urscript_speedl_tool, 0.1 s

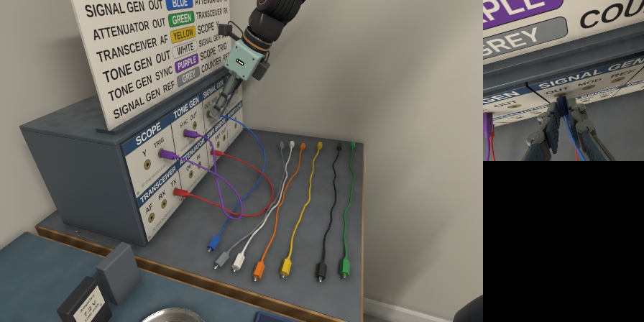R -64 260 688, -49 85 18, 34 -1 94, 14. Camera 440, -1 51 86, 100 3 0

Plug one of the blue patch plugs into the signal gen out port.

speedl(in_tool([0.035, 0.000, 0.022, 0.03, 0.07, 0.02]), a=5)
rq_move(254)
